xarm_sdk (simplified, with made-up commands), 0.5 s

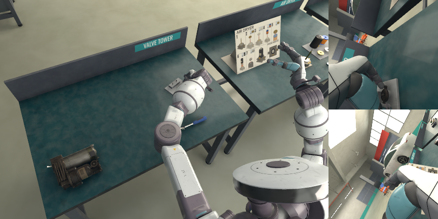R 562 -552 446, 96 27 10, 27 -96 4, 119, tips 21 -14 152, 30 130 154, 6 130 155. L 912 -332 34, 38 35 -86, -68 73 0, 25, tips 21 -27 153, 22 -89 155, 9 -54 93. Base. Camera 209 401 1134, 45 -37 -81, -58 -81 5
right.set_servo_cartesian([561.6, -552.0, 446.5, 19.9, -83.7, 175.7])
right.set_gripper_position(850)
right.move_thumb(21.3, -13.6, 151.9)
right.move_index(29.9, 129.6, 153.6)
right.move_middle(5.7, 130.3, 154.5)
left.set_servo_cartesian([912.5, -331.8, 33.8, -179.7, 30.8, -136.7])
left.set_gripper_position(178)
left.move_thumb(21.2, -26.5, 153.3)
left.move_index(22.3, -89.5, 154.8)
left.move_middle(8.6, -54.2, 93.2)
base.move(0.0, 0.0, 0.0)

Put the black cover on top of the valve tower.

right.set_servo_cartesian([561.4, -551.8, 446.7, 20.0, -83.7, 175.5])
left.set_servo_cartesian([913.4, -332.1, 33.4, -179.7, 30.8, -136.6])
left.set_gripper_position(125)
left.move_thumb(21.2, -31.0, 153.3)
left.move_index(22.3, -85.0, 154.8)
left.move_middle(8.5, -54.0, 92.9)
base.move(0.1, 0.1, 0.0)
